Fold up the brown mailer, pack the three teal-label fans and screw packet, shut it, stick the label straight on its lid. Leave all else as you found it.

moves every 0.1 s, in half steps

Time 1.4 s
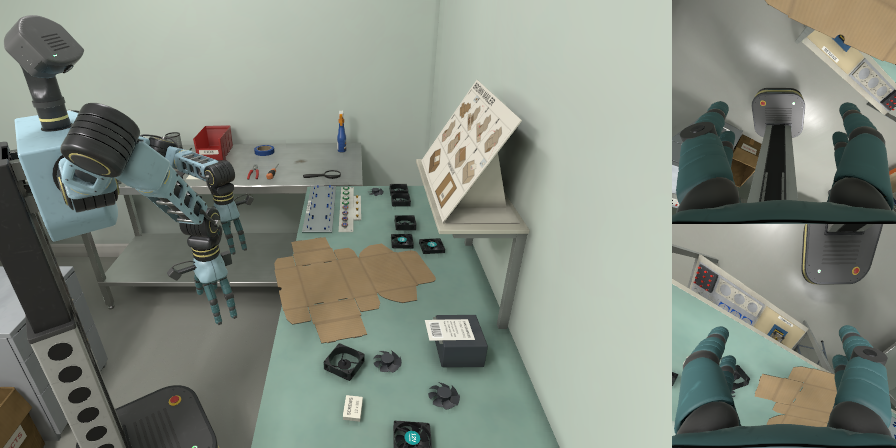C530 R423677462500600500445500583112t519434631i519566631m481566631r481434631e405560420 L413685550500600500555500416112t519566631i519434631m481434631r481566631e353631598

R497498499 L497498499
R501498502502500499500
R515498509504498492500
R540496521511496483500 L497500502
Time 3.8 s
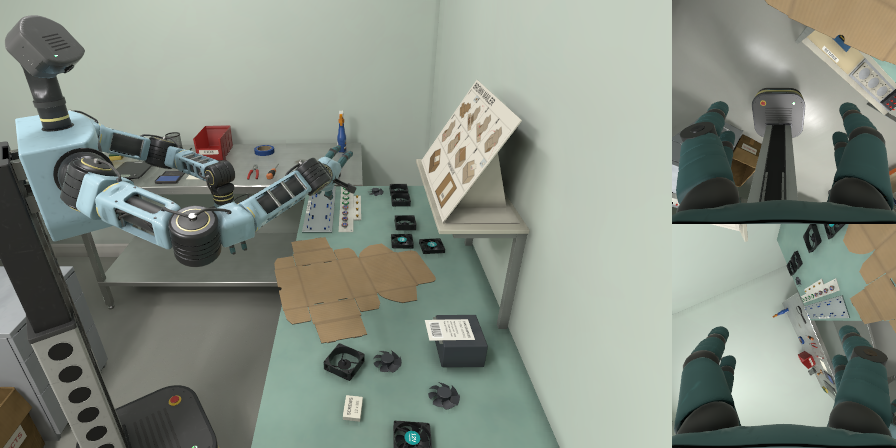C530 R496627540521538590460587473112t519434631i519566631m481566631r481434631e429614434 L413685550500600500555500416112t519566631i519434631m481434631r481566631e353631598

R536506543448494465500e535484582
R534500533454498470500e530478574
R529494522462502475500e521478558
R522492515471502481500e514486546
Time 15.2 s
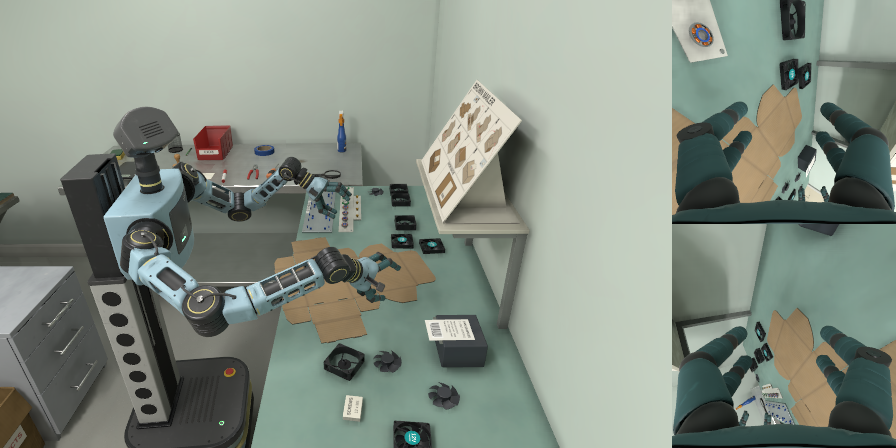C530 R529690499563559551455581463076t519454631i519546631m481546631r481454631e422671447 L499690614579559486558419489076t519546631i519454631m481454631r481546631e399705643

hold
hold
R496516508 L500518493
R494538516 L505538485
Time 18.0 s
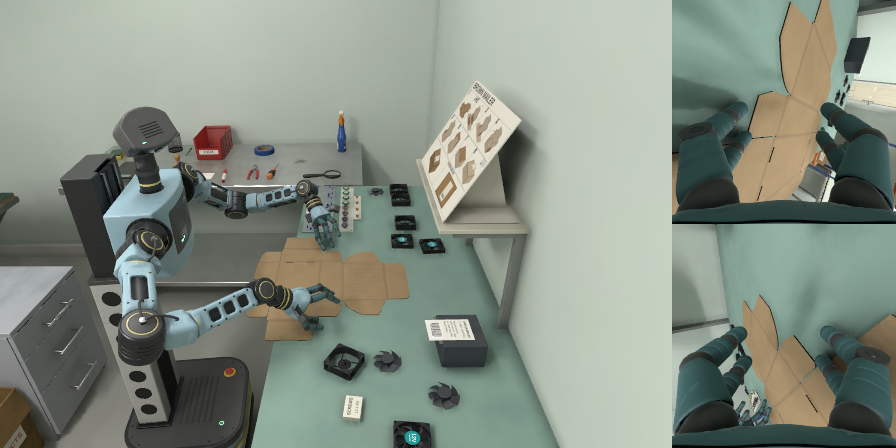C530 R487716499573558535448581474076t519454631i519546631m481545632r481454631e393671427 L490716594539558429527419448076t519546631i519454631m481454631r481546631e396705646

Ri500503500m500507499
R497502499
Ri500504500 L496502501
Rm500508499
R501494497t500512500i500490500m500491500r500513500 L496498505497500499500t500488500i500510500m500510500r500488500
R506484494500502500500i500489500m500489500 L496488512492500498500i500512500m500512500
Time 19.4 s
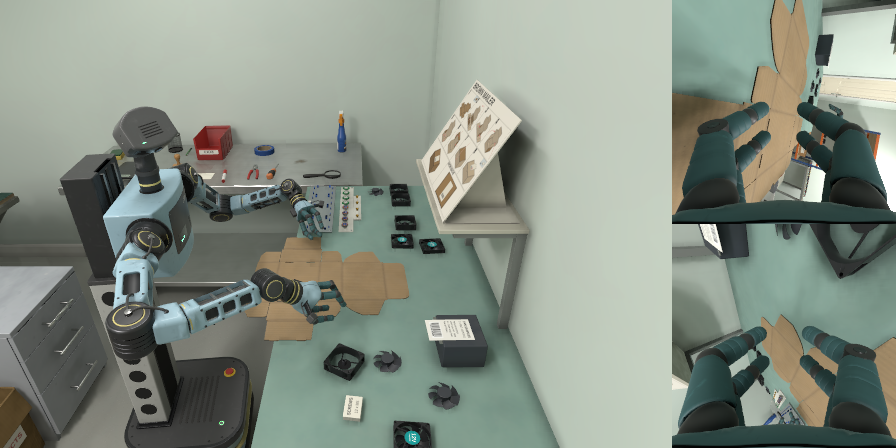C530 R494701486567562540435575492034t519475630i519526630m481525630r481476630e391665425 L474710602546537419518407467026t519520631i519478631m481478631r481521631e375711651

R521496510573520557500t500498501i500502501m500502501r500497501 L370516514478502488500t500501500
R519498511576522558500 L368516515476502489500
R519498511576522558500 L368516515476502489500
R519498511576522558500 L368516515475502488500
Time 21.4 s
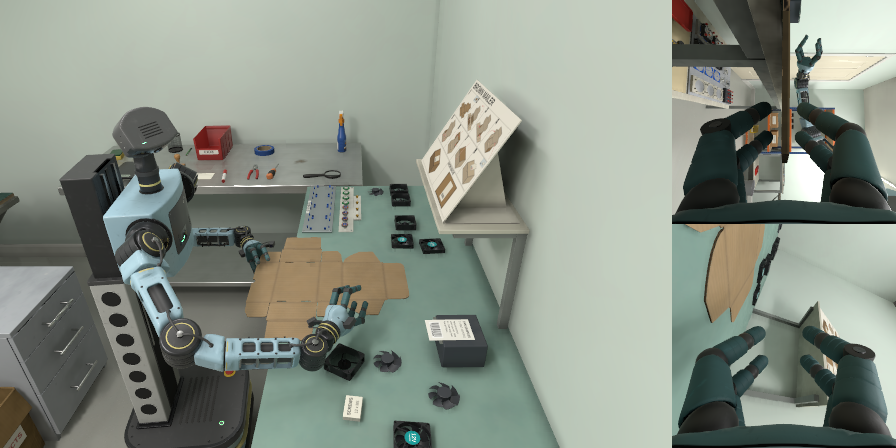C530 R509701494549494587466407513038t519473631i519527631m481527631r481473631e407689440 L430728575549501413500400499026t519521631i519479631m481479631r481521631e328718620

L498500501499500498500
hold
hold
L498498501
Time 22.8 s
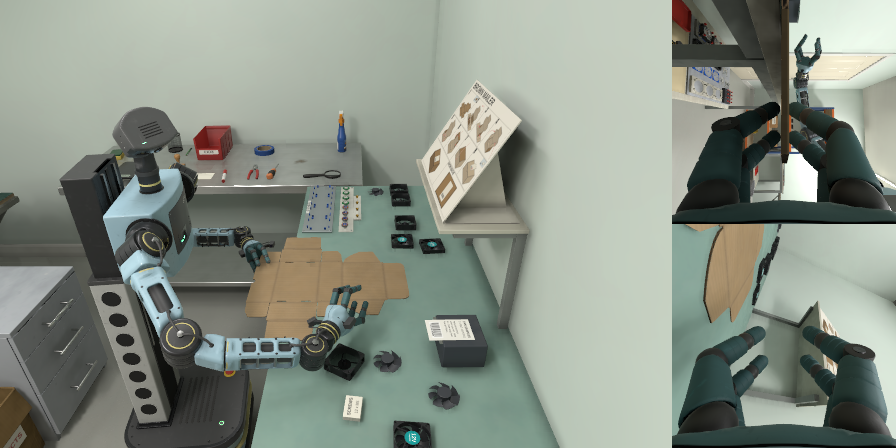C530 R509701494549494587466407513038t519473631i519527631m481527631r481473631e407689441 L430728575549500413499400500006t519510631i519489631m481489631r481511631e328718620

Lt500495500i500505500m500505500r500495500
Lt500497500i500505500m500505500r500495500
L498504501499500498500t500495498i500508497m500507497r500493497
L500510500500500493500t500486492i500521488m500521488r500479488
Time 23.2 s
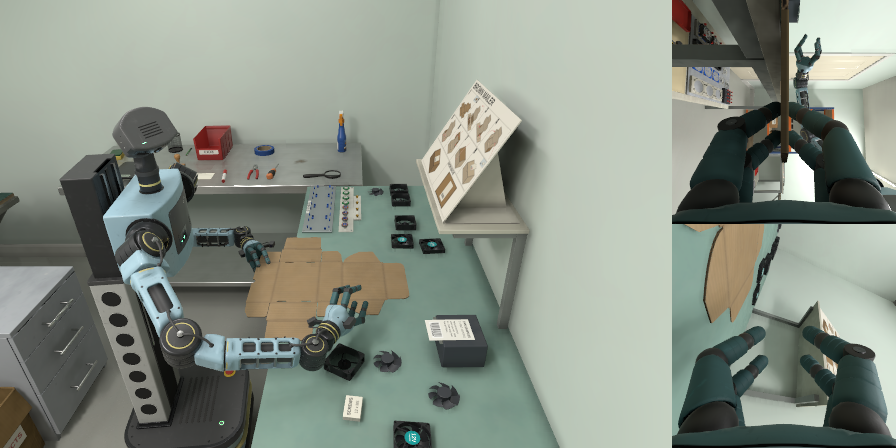C530 R509701494549494587466407513038t519473631i519527631m481527631r481473631e407689441 L430728575549500413499400500000t519508632i519492632m481492632r481508632e328718620

L500520500500500486500t500478486i500531477m500531477r500468477
L501530502498500479500t500477485i500533475m500533475r500467475
L504536502499500477500i500532476r500468476
L507536503500500474500i500531477r500469477
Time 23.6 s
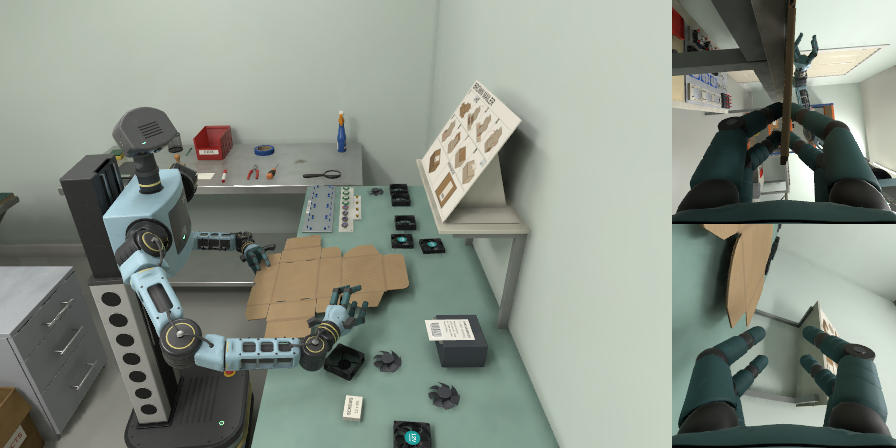C530 R509701494549494587466407513038t519473631i519527631m481527631r481473631e407689441 L431732575548495412489401500000t518507630i519495630m481493631r481506630e329720617

L508534502499500477500
L508528502498500479500
L507522503498500487500
L504512502
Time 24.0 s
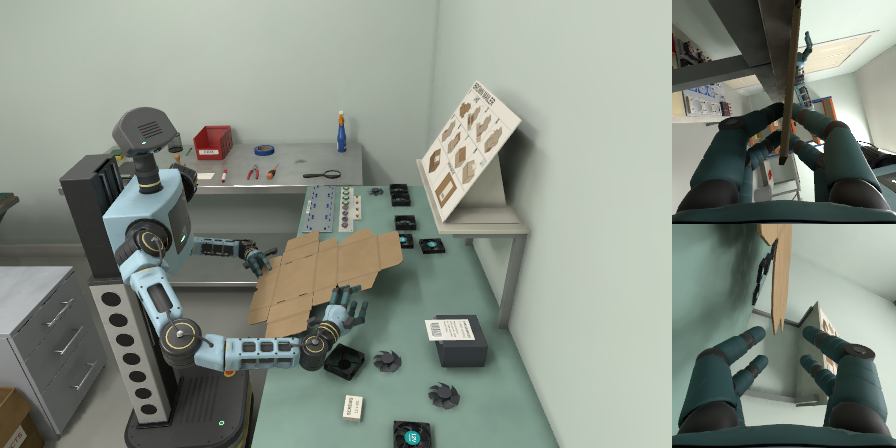C530 R509701494549494587466407513038t519473631i519527631m481527631r481473631e407689441 L432736575547488412476403501000t518508630i519495630m481493631r481505630e333722615

Li500529479r500471479
hold
hold
R499508506499500506500t500505500i500495500m500495500r500505500
R502514513498496511500
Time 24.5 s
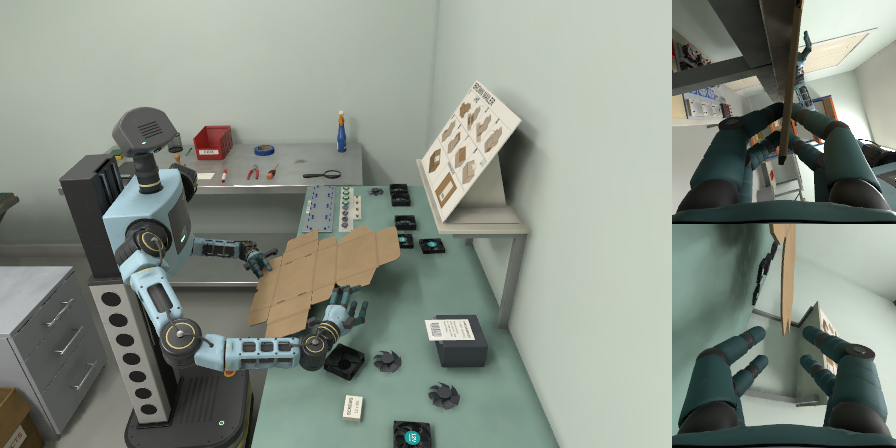C530 R509701495549494587467407513036t519474631i519527631m481526631r481474631e407689441 L432737575547487412474403500000t518508630i519495630m481492631r481505630e334722615

R503514534495488511500t500501500i500499500m500498500r500502500
R504506557492480506500t500507498i500489497m500489497r500511497
R505502580488470503500t500501500i500499500m500499500r500501500
R507498594486464500500
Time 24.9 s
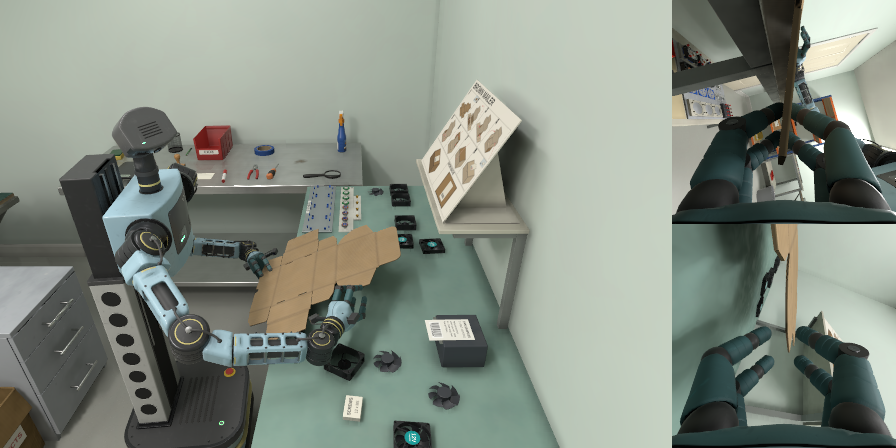C530 R509703502541499591470406513023t519480630i519519630m481518630r481482630e412689445 L432737575547487412474403500000t518508630i519495630m481492631r481505630e334722615

R507496601484462501500
R507496601484462501500
R504496590486470500500
R502498573490480499500 Lm500534474r500471480
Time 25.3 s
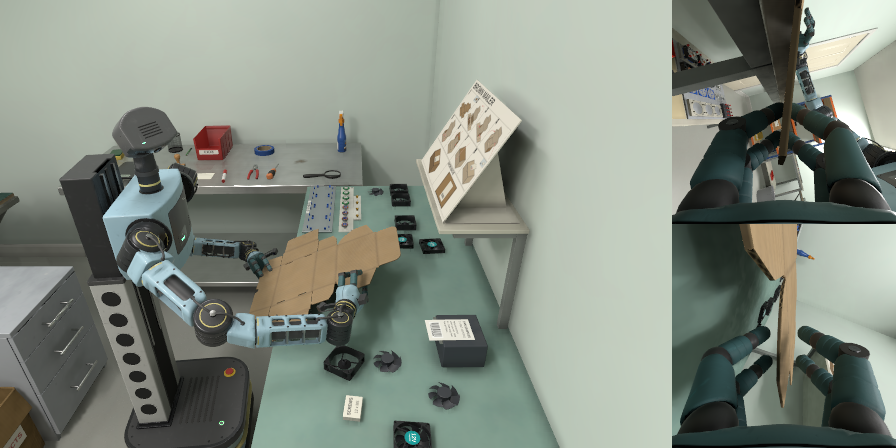C530 R510703518521507597467407514027t519478631i519522631m481521631r481479631e423686456 L432737575547487412474403500000t518508630i519495630m481492631r481505630e334722615

R501498545
hold
hold
hold
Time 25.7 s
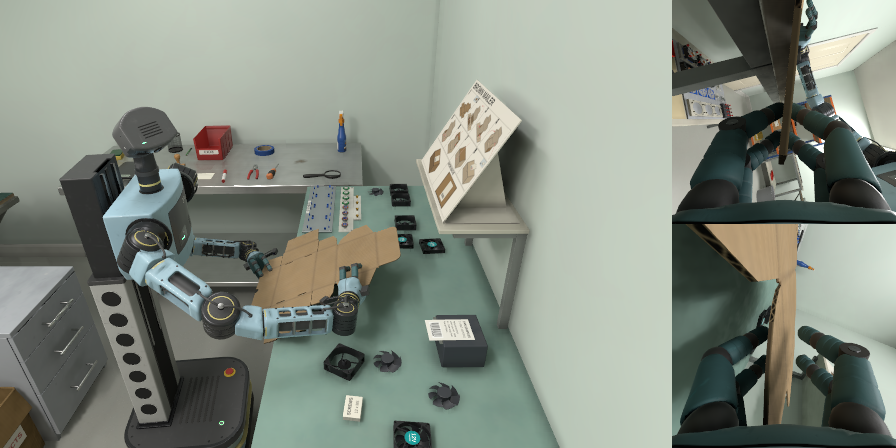C530 R510703524517509598466407515028t519478631i519522631m481522631r481478631e426685459 L432737575547487412474403500000t518508630i519495630m481493631r481505630e334722615

hold
hold
hold
R500500500
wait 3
Rt500505500i500496500m500495500r500505500
hold
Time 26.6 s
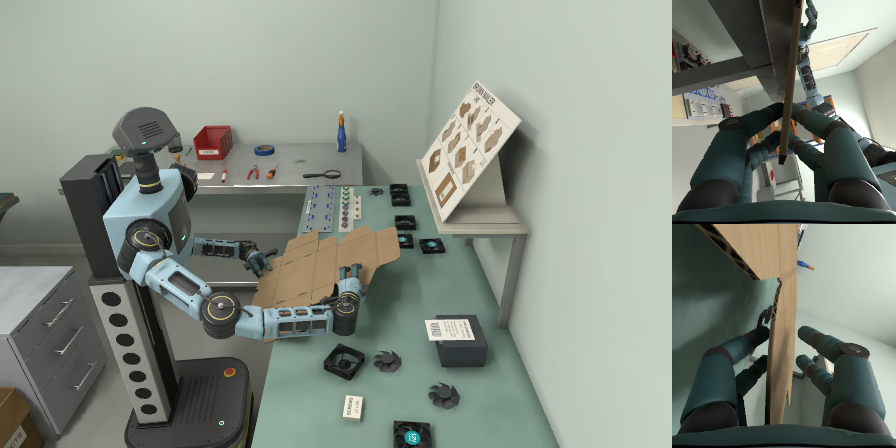C530 R510703523517509598466407515026t519479631i519522631m481521631r481479631e426685460 L432737575547487412474403500000t518508630i519495630m481493631r481505630e334722615

Rt500505500i500495500m500495500r500505500
Rt500505500i500496500m500495500r500505500
Rt500505500i500496500m500495500r500505500
Rt500505500i500496500m500495500r500505500
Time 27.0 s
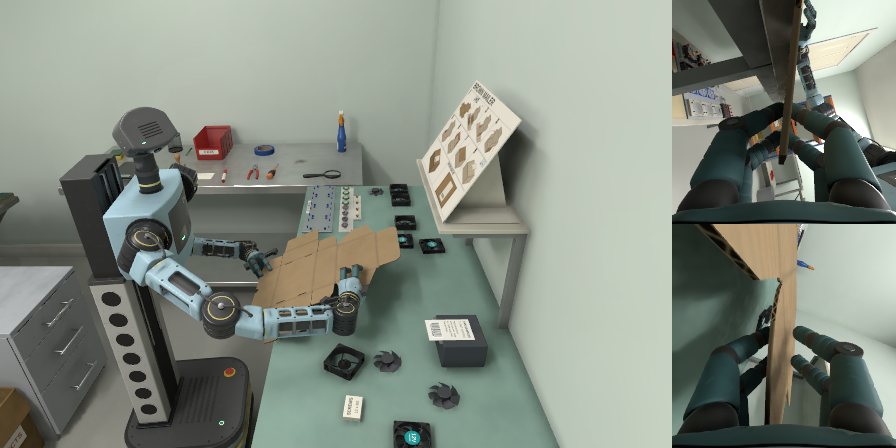C530 R510703523517509598466407515014t519486631i519516631m481515631r481485631e426685460 L432737575547487412474403500000t518508630i519495630m481493631r481505630e334722615

Rt500505500i500496500m500495500r500505500
Rt500505500i500496500m500495500r500505500
Rt500505500i500496500m500495500r500505500 Lm500535474r500472481
Rt500505500i500496500m500495500r500505500
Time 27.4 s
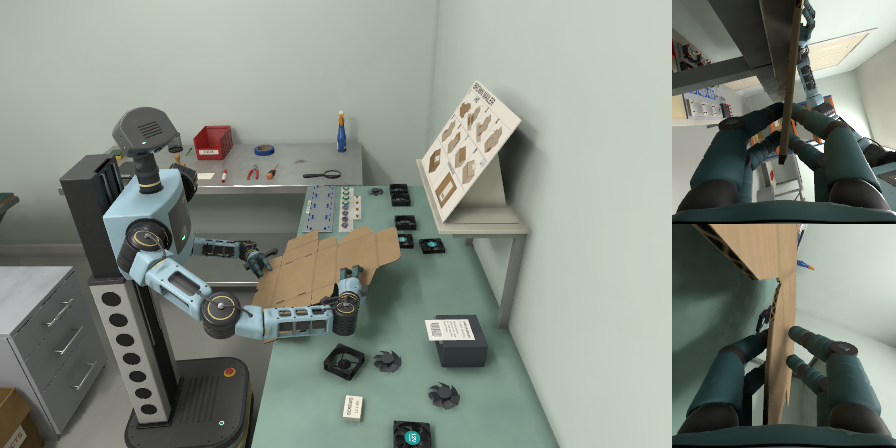C530 R510703523517509598466407515004t519492631i519512631m481510631r481491631e426685460 L432737575547487412474403500000t518508630i519495630m481493631r481505630e334722615

Rt500500499i500496500m500499500r500505500
Rt500505498i500494498m500492497r500507497
Rt500514492i500481490m500478487r500520488
Rt500522487i500471480m500467477r500531478
R498496501501500497500t500523485i500468477m500465474r500533475 L498498501500500507500
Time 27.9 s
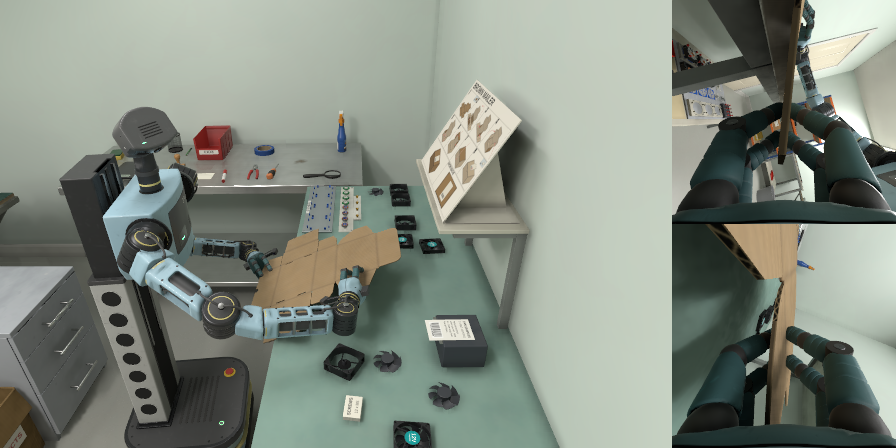C530 R510703524517509598466407515000t519495630i519508630m481508631r481494631e426685460 L432737575547487412474403500000t518508630i519495630m481493631r481505630e334722615

R493486500498500479500t500522487i500469479m500466475r500532476 L497482502500500533500
R483474499499500458500 L494460502502502565500e470480546
R467464500497500437500 L497436502502502602500i499528480m499535473e479472581
R452460503498500425500t500521487 L503418501502500623500e508474607
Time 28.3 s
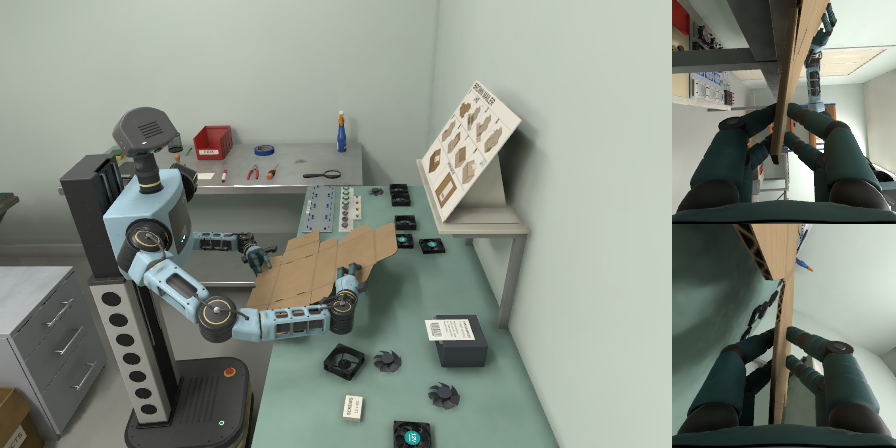C530 R508700523519506598450415515000t519495630i519508630m481507630r481495631e423686456 L431732575547502412502400499000t518508630i519495630m481492631r481505629e330720621

R436462504497498416500 L514414500503498628500e550484616
R421468507497498411500 L522420497503496618500t501477486m499536472r499473482e588496605
R403474509497498408500 L525436498504496593500i499530479r499473482e599502578
R388478509497498404500 L523454499504494572500e592504552
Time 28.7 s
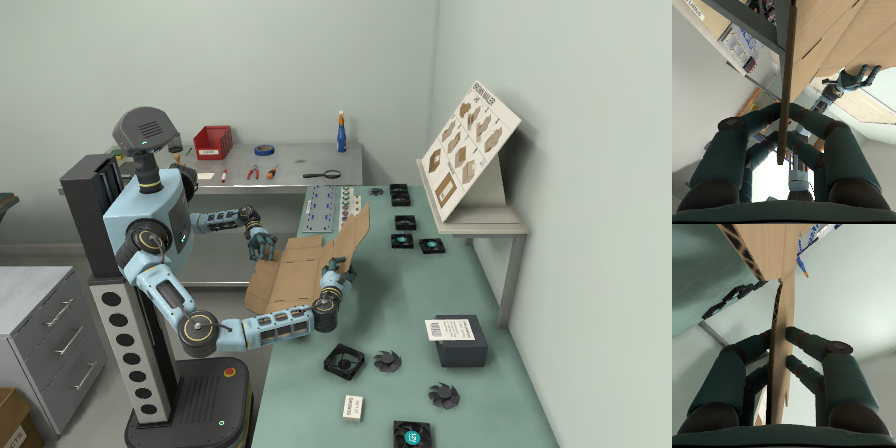C530 R498694523521498598416449517000t518494630i519507630m481507630r481495630e413690447 L433721576535531412562422497000t518507630i519495630m481492631r481505630e340718638

R371482508497498397500 L516472499503496544500e563502530
R356490506497498387500
R347508507496498381500 L502494499499498506500
R345530509496498378500 L497500499498498497500
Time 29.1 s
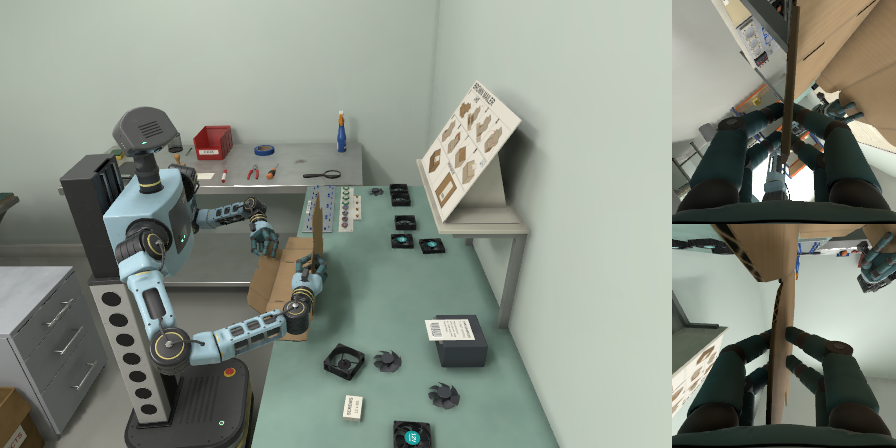C530 R476691524517488598402507517000t518494630i519507630m481507630r481495630e398695439 L435717576530538412575434497000t519507630i519495630m481493630r481505630e348718642

R356556506496498381500 L497502499499498491500
R374576504497498387500 L497504499499498491500
R398584502496498400500 L497504499499498491500
R423582500497498416500 L497502499500498493500
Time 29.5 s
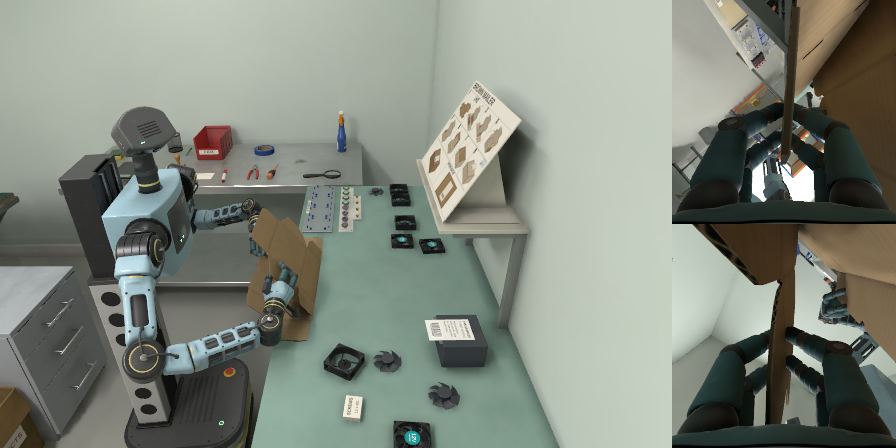C530 R454700525506483598426565516000t518494630i519507630m481507631r481495630e382702438 L434718575532536412572430498000t519507630i519495630m481493630r481505630e345718641

R454560499497498445500
R483532499499500477500
R518488498500500522500 L501500502499498503500
R553452496502500561500t500524485i500473481m500466476 L503498501500498507500
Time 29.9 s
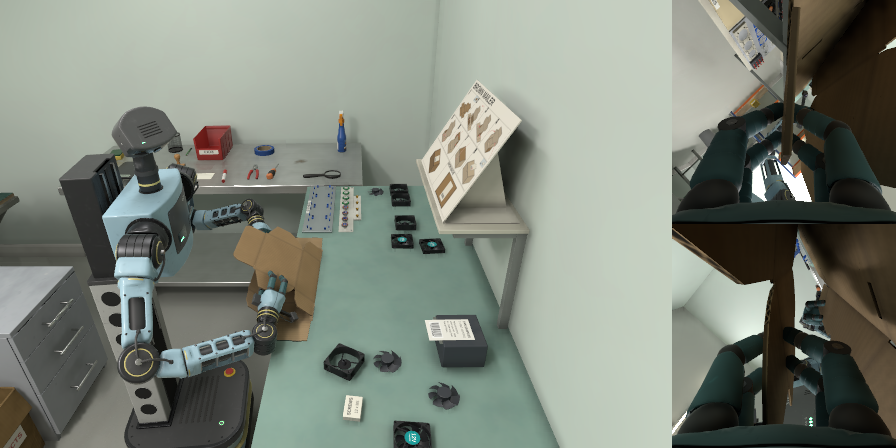C530 R449705525503483598441579516000t518493630i519505629m481507631r481495630e379704440 L434718575533535412570429498000t519507630i519495630m481493630r481505630e344718640

R589430497502500594500 L508494502499498517500
R614424495504500612500 L513492501501500531500
R630438494504500619500 L523486502502500554500
R637456494505502617500 L534482501503500577500
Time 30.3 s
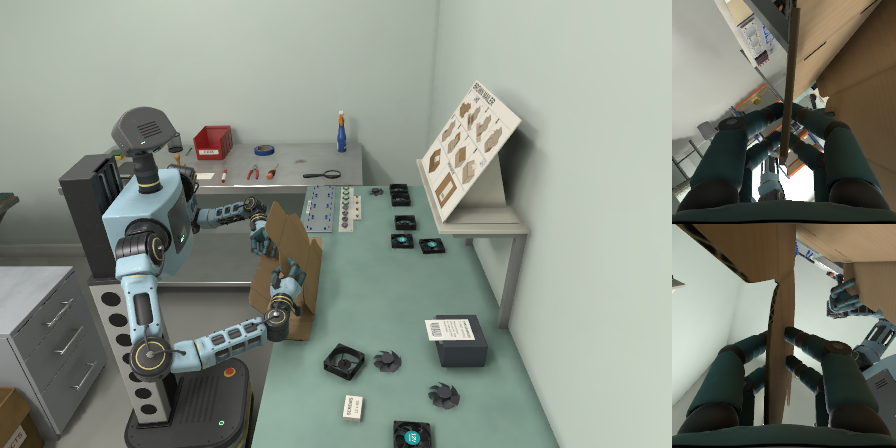C530 R465694525511485598408537515000t518493630i519506629m481507630r481495630e390698438 L436717575527540412579439497000t519507630i519495630m481492630r481505630e351718643

R634478493504502608500 L549480501503498599500e650490516
R621496495502502597500 L558484500504498612500e664484502
R595506495502502575500 L562492500505498621500e664476483
R567510496500502555500 L565502500507498623500e653470471
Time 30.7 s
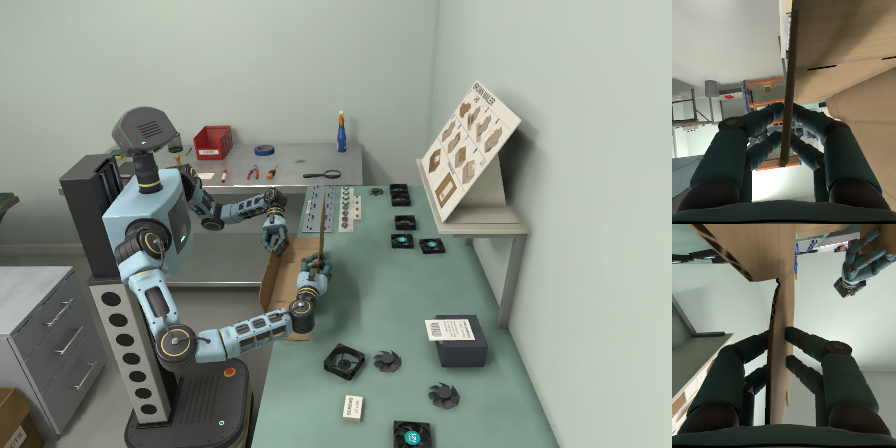C530 R484691524517492598403484515000t518494630i519506630m481507630r481495630e404693442 L443714575501549413600493497000t518507630i519495630m481493630r481505630e376716644

R542510499500502536500i500471479 L562514500507500623500e634466460
R526508500499502524500 L555524500507500615500e616460462
R516504499500502514500 L544530502506500604500e594458469
R509504499499502510500 L534530501506500589500e574460478
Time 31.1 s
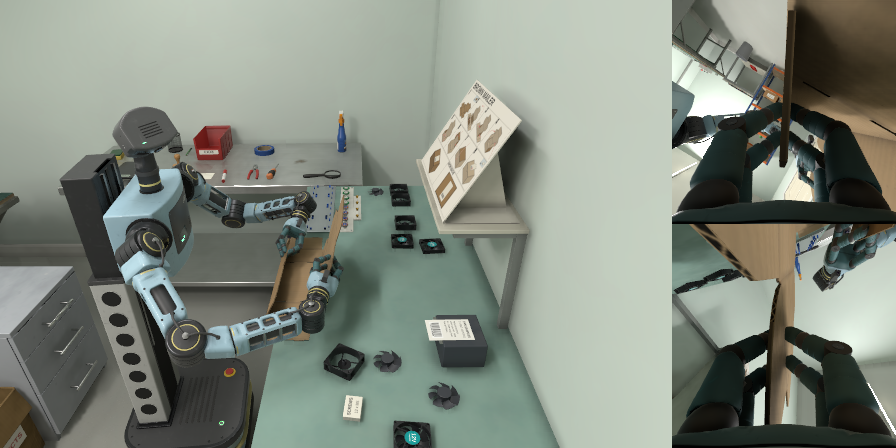C530 R491693524519494598407467516000t518494630i519506630m481507630r481495630e408692444 L452716574469541414583555497000t518507630i519494630m481493630r481505630e396710639

R504502499 L521524503504498560500e548472485
L507514503503498527500e519484500
L486498504501498476500e479498530
L467484505499498429500e443508555
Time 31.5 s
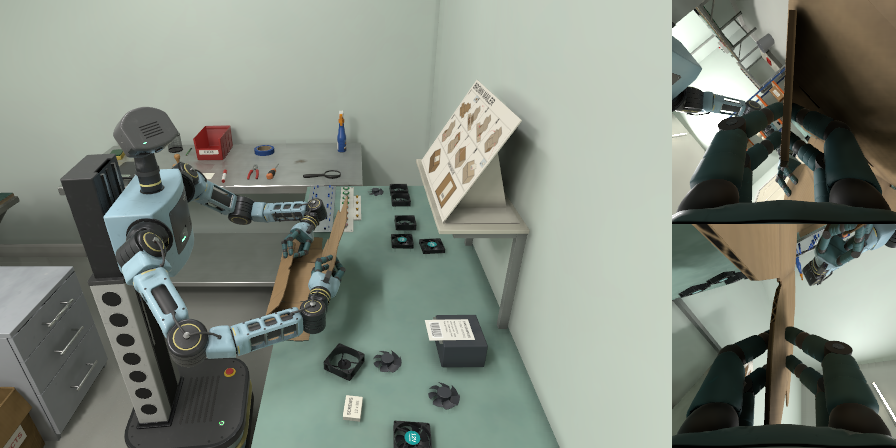C530 R491693524519495598408465516000t518494630i519507630m481507630r481495630e409692444 L455718574462535414569572498000t519507630i519494630m481493630r481505630e401706638

R500500500499500503500 L448476505497500394500e408518570
R501500502 L434478505495500376500t501478487i499530479m499535472r499471480e381522571
R504502502499500506500 L430488506496502374500e365522565
R506502501499500506500 L431496505496502378500e357518551
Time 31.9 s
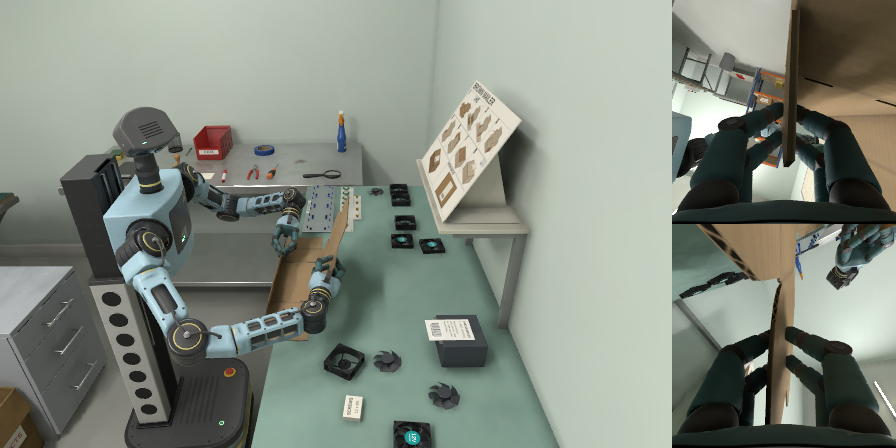C530 R492693524519495598408463516000t518494630i519507630m481507630r481495630e409692444 L447714575490549413598518498000t519507630i519495630m481493630r481506630e385709649

R504502502 L443504504498502398500
L456508503499502422500
L472506502499502451500
L484504501
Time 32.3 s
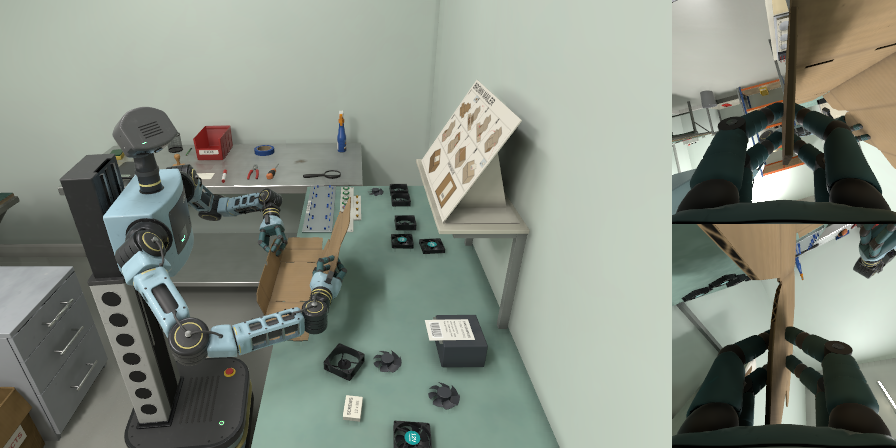C530 R492694524519495598409462516000t518494630i519507630m481507630r481495630e410692445 L440714575513548413595470497000t519507630i519495630m481493630r481506630e367711654

hold
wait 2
Rt500517491i500477485m500473483r500526483 Lt500483491i499524485m500528481r499477486
Rt500506498i500492496m500490496r500509496 Lt500494497i500509496m500510495r500492496
Rt500499500i500501500m500501500r500499500 Lt500501500i500499500m500499500r500501500
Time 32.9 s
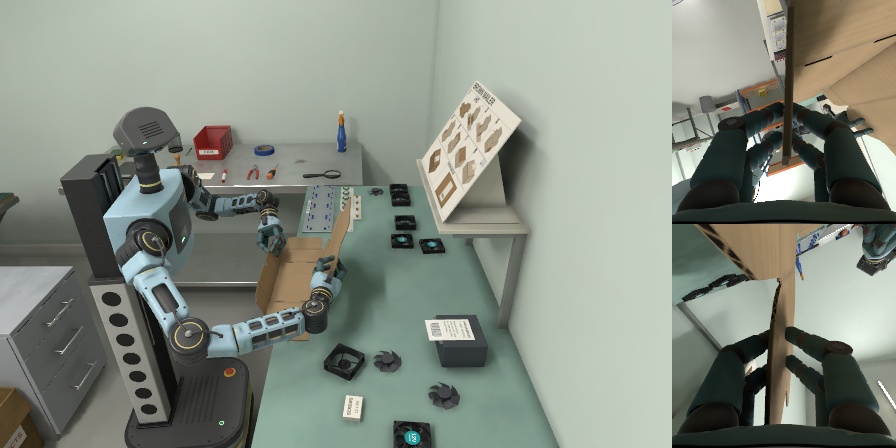C530 R493694524519495598409462516000t518493630i519507630m481507631r481494631e410692445 L440715575515547413594465497000t519508630i519494630m481493630r481507631e365711654

Rt500497500i500503500m500503500r500497500 Lt500503500i500497500m500497500r500503500
Rt500495500i500505500m500505500r500496500 Lt500504500i500495500m500495500r500504500
Rt500482500i500518500m500518499r500481499 Lt500518500i500480500m500482500r500519500
Rt500479500i500521501m500521500r500477499 Lt500529500i500470500m500471500r500530500
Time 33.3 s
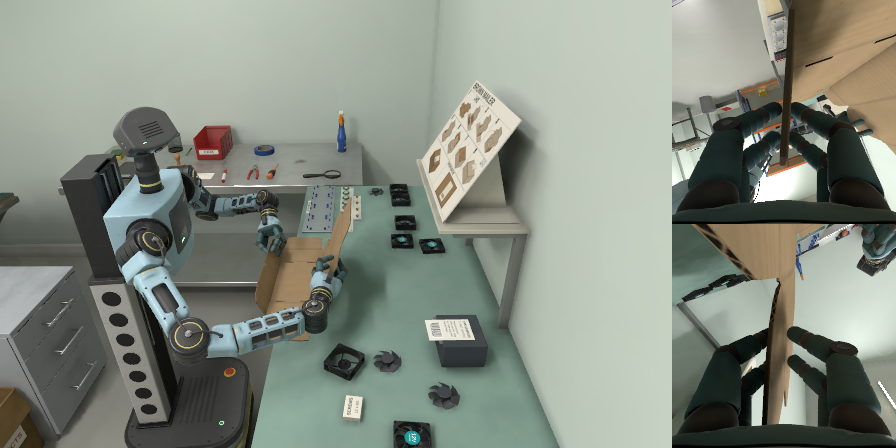C530 R493694524519496598409462516012t518486631i519514630m481514631r481487631e410692445 L440715575515547413594466497012t519515630i519487631m481486630r481513631e365711654

Rt500484500i500516501m500516500r500482500 Lt500531501i500467500m500467501r500533500
Rr500491500
Lm500487500
hold
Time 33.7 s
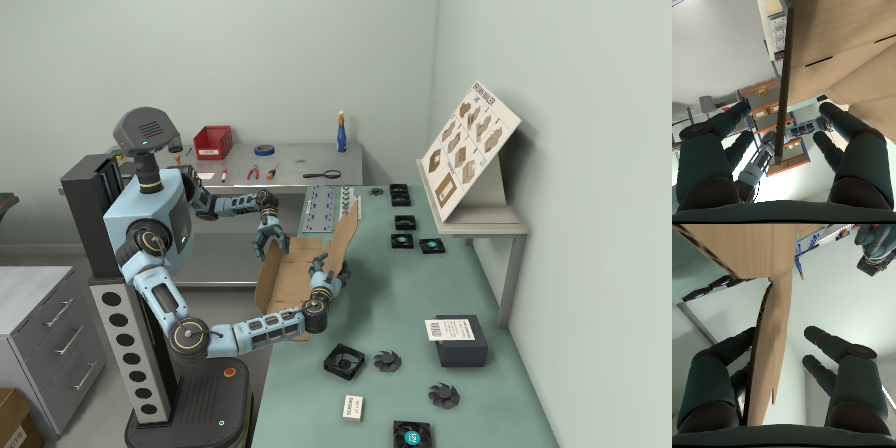C530 R493694524519496598409462516043t518470630i519529631m481530631r481470631e410692445 L440715575515547413594466497073t519545631i519456631m481456631r481544631e365711654

Ri500501500
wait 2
R498498497
R497498478
R498500453 L498500504
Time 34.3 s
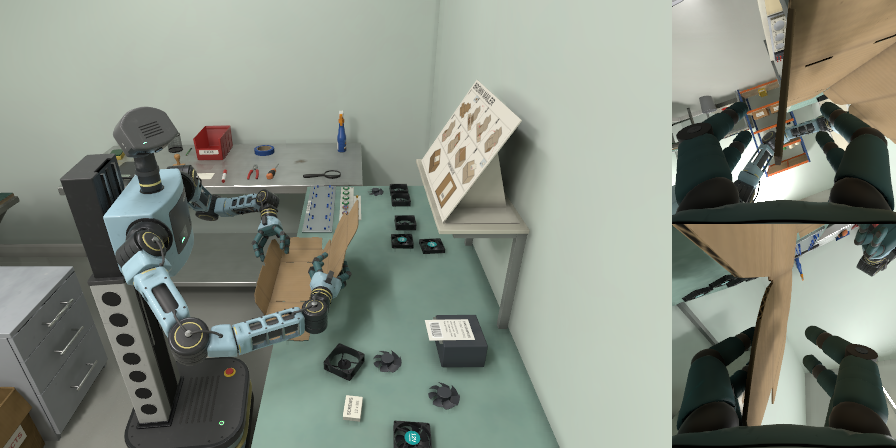C530 R493694523519496598409462516044t518470630i519530631m481530631r481470631e409692444 L440715575515547413594466497075t519546631i519455631m481454631r481546631e365711654

R497500426501500502500 L498500516
R498500406 L498500530
R494500393499498503500 L500500548
R487498396492496503500 L500500562
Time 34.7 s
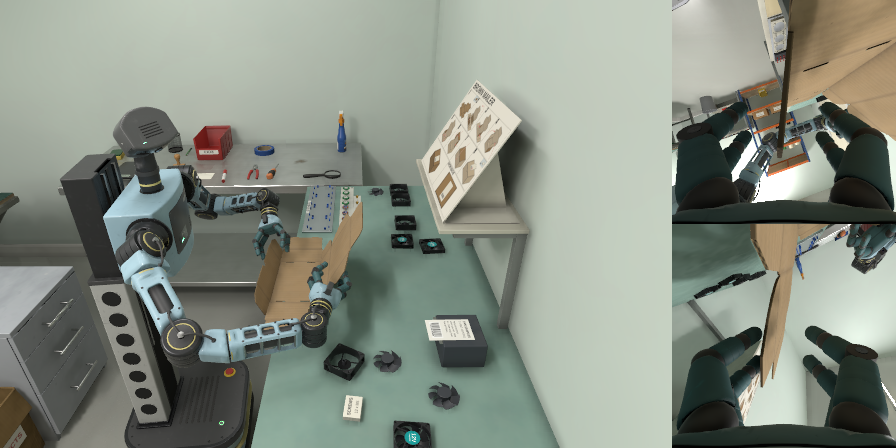C530 R493694509520496598409461516044t518470630i519530631m481530631r481470631e407689441 L440715579515547413594466497075t519546631i519455631m481454631r481546631e363709655

R452494424470482505500 L500500569
R415490455444466506500 L501500574
R390488486422456506500 L499498575
R386492508408452503500 L502498575
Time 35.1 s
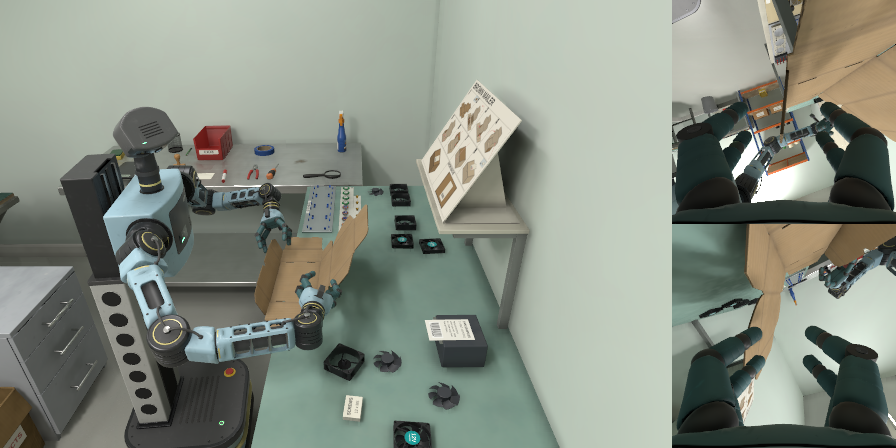C530 R482693500505519598408462513044t518470630i519530631m481530631r481470631e403680434 L440715591515547413594465497075t519546631i519455631m481454631r481546631e360706658

R402500536403452499500 L502500573501500502500
R420508564403452494500 L507500565506498506500
R434510585405454486500 L516502549516496513500e525480517
R440516597405456479500 L526504533526496521500
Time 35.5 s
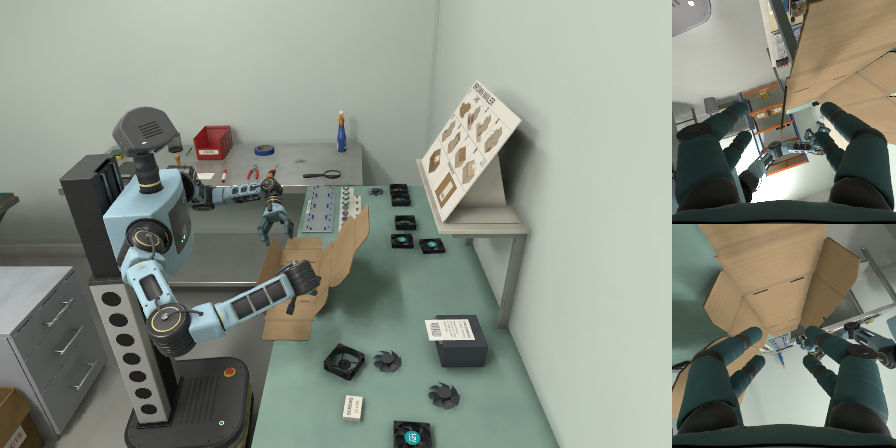C530 R467695508483566573405469506044t518470630i519530631m481530631r481470631e408673435 L441715602514550414595468497075t519546631i519455631m481454631r481546631e360703661

R454534605404464475500 L533506521533494528500
R473558611404474470500 L537506516537494531500
R488578616408486465500 L537506516537492531500
R495588613417494461500 L540504517536494529500
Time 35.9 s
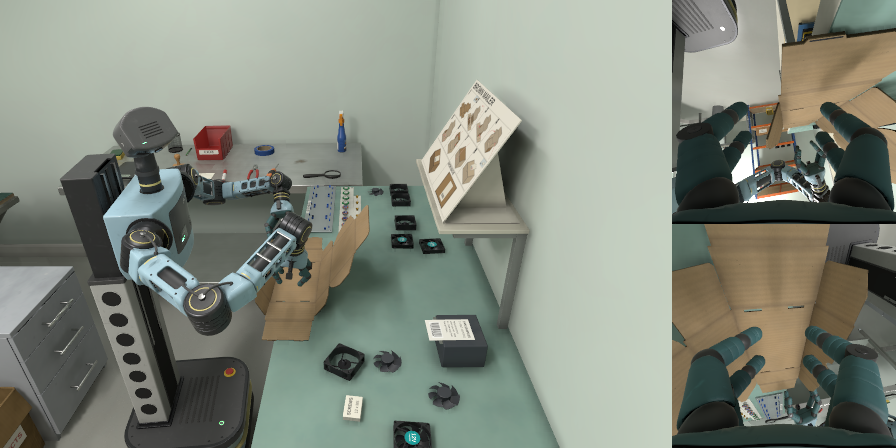C530 R461704524486596525401485501044t518470630i519530631m481530631r481470631e425670451 L447717605506567426599485495075t519546631i519455631m481454631r481546631e371699664

R497588583443498468500 L545504514534494526500
R498586547470500479500 L553504508529494519500
R497576517 L567502499522496512500
R497566502 L579502493516498506500
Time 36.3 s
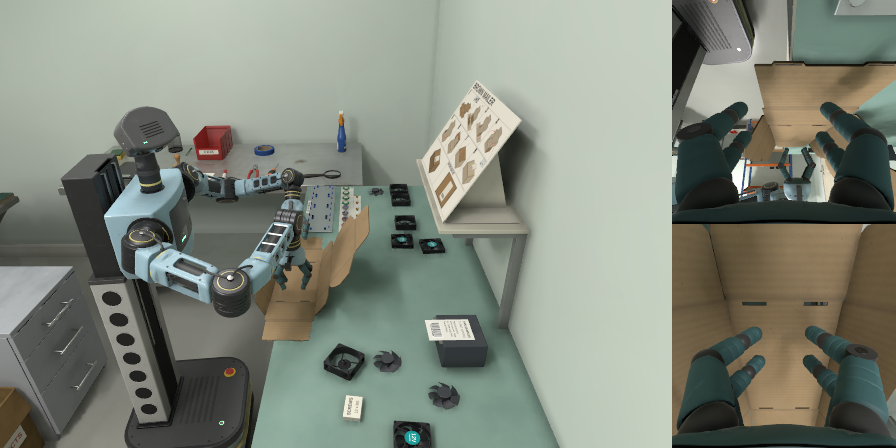C530 R461718534500600500400500502044t518470630i519530631m481530631r481470631e432672464 L455718607499578438600499497075t519546631i519455631m481454631r481546631e385696661

R497550499 L587502490
R499538498 L587502490507500500500
R499526498 L577502493
R497524499 L560502494505498497500
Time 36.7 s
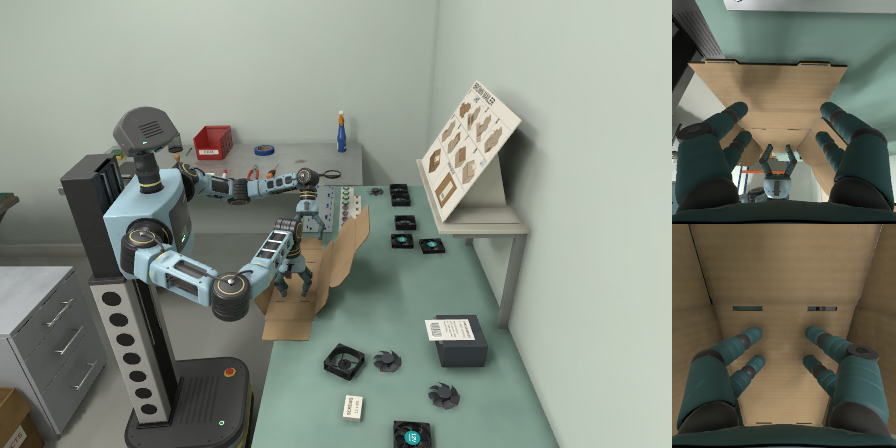C530 R461724534500600500400500502044t518470630i519530630m481530630r481469631e432675464 L469718606497581441600501497075t519546631i519455631m481454631r481546631e399694654

R499524498t500500501 L540502495
Ri500501501m500501501
Rr500501501
hold
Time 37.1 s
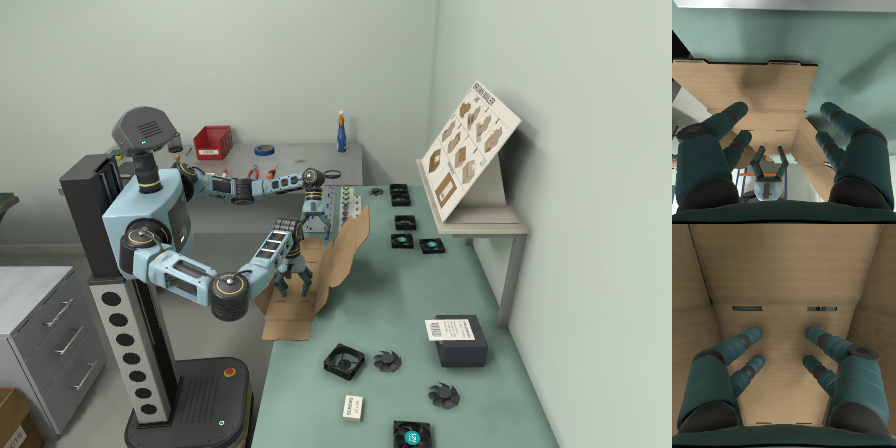C530 R461724534501600500400501502043t518470631i519530630m481530630r481469631e432675464 L474719606499582443600500498075t519546631i519455631m481454631r481546631e402693651

Ri500501502m500501502
hold
Rt501500501
hold
L503502498
Ri500502501
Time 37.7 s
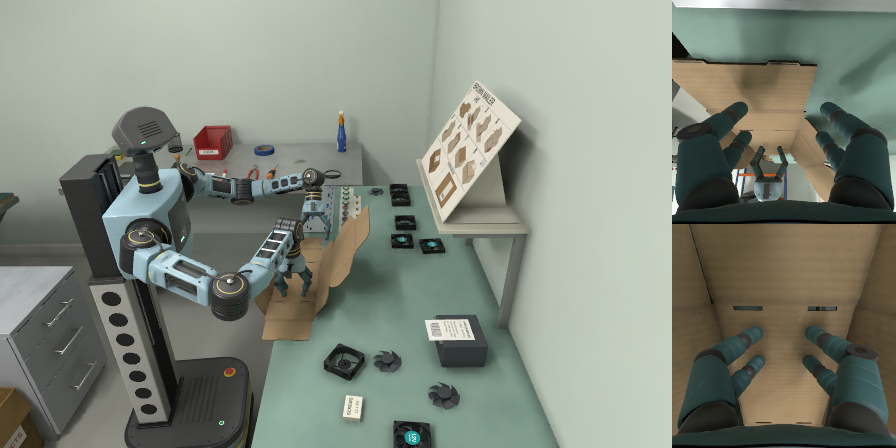C530 R461724534500600500400500502043t519470631i519530631m481530631r481470631e432675464 L474719606499582443600500498075t519546631i519455631m481454631r481546631e402693651

R499526498m500502501
Rt500499500
L502500499
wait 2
L516502499500502500500
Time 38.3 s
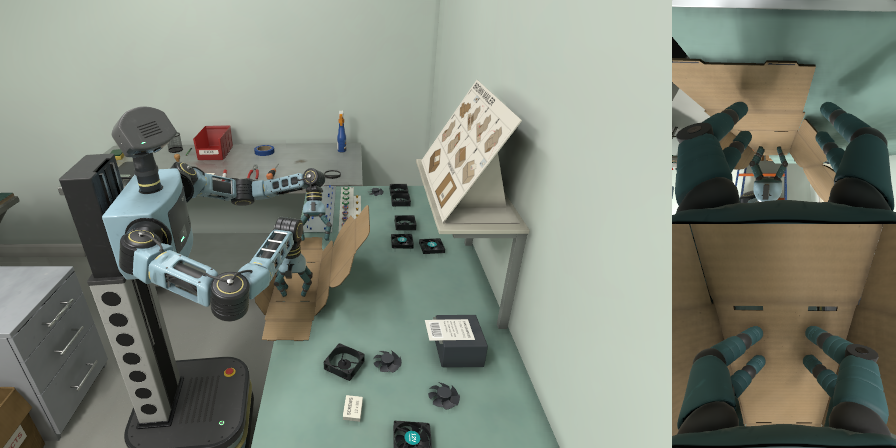C530 R461724534500600500400500502043t519471631i519530631m481530631r481470631e432675464 L474719606499582443600500498075t519546631i519455631m481454631r481546631e403693651

Rt500498500 L531504496
L546506486
L555504474
L546502460
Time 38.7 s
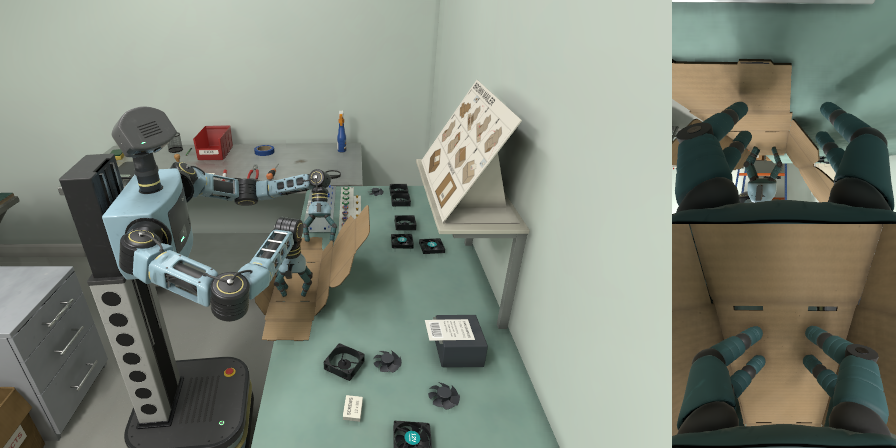C530 R461724534500600500400500502044t519470631i519530631m481530631r481470631e432675464 L480720604498582442600500497075t519546631i519455631m481454631r481546631e408691647

L528502448
L496502450
L464502459
L439502473500500500500e458534523
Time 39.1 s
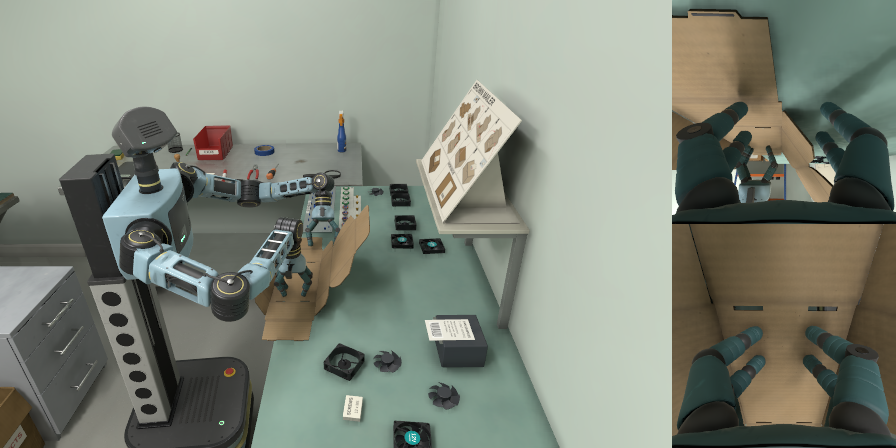C530 R461724534500600500400500502044t519470631i519530631m481530631r481470631e432675464 L482720597499582443600500497075t519546631i519455631m481454631r481546631e410692644

Rt500498501 L423500481503502501500
L413500481513502501500
L411500470524502501500
L432502444543502500500
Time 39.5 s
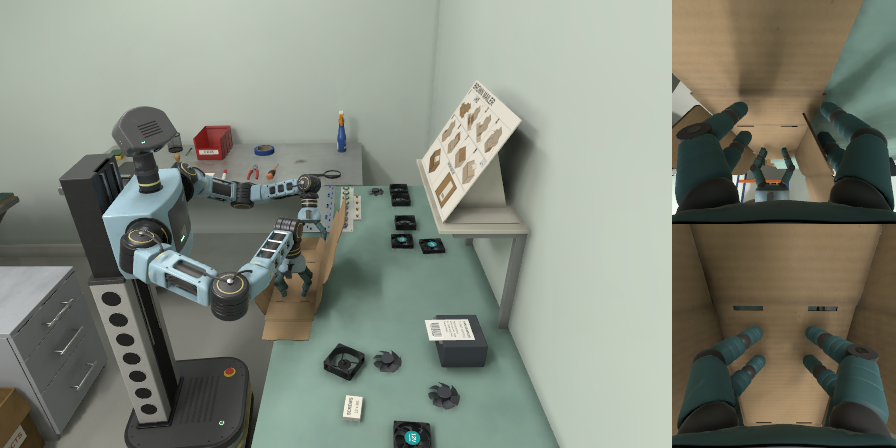C530 R461724534500600500400500502044t519470631i519530631m481530631r481470631e432675464 L469720593499585448600499497075t519546631i519455631m481454631r481548631e402696649

L458506418555500500500
L484510400564500499500r500497501e579468431
Rt500498501i500502502m500502502 L499512397565500498500r500497501e593450415
L511512404558502498500r500497501e591438409
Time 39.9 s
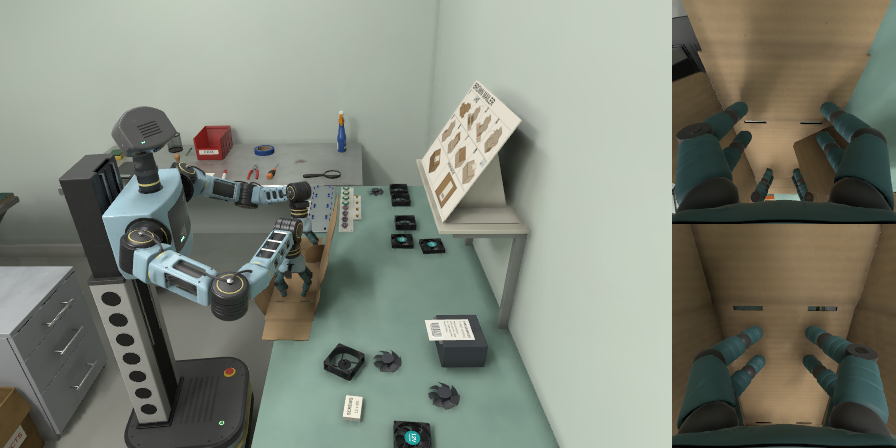C530 R461724534500600500400500502044t519470631i519530631m481530631r481470631e432675464 L463721580499597478600500497075t519546631i519455631m481454631r481546631e411692641

L517510420547502498500e574438416
Rm500503501 L513506458525500498500e542452458
L503502501502500499500r500501500
Rt500497500i500502501 L491498549474500500500r500502499
